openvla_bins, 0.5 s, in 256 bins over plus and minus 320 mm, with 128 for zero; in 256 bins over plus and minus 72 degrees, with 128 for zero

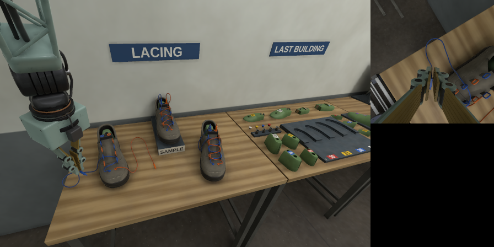R -377 149 579, -18 76 63, 40 -53 75, 5. Camera 585, 3 -82 -56

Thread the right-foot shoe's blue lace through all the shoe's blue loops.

132 112 127 133 84 110 0
